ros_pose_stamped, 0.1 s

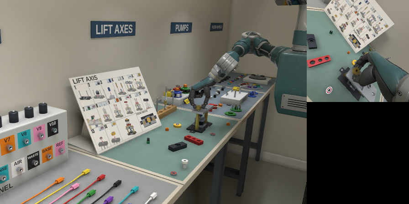R 433 -36 123, -2 -1 -100, 96 28 -2, 22, tips 15 28 124, 24 65 126, 6 65 126, -10 40 64, -21 39 58. Base. Camera -11 1234 504, 45 -85 -27, -87 -48 5
pose: {position: {x: 0.4326, y: -0.0358, z: 0.1227}, orientation: {x: -0.600, y: -0.800, z: 0.008, w: 0.003}}
gripper: {position: 0.0223}
thumb: {thumb_x: 0.0146, thumb_y: 0.0279, thumb_z: 0.1244}
index: {index_x: 0.0238, index_y: 0.0655, index_z: 0.1256}
middle: {middle_x: 0.0064, middle_y: 0.0650, middle_z: 0.1258}
ring: {ring_x: -0.0100, ring_y: 0.0401, ring_z: 0.0642}
little: {little_x: -0.0211, little_y: 0.0393, little_z: 0.0580}
base: {forward: 0.0000, left: 0.0000, turn_left: 0.000}

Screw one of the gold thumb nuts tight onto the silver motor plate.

pose: {position: {x: 0.4329, y: -0.0360, z: 0.1217}, orientation: {x: -0.417, y: -0.909, z: 0.004, w: 0.006}}
gripper: {position: 0.0189}
thumb: {thumb_x: 0.0155, thumb_y: 0.0318, thumb_z: 0.1239}
index: {index_x: 0.0237, index_y: 0.0636, index_z: 0.1250}
middle: {middle_x: 0.0064, middle_y: 0.0637, middle_z: 0.1256}
ring: {ring_x: -0.0103, ring_y: 0.0404, ring_z: 0.0659}
little: {little_x: -0.0209, little_y: 0.0393, little_z: 0.0587}
base: {forward: 0.0000, left: -0.0001, turn_left: 0.000}
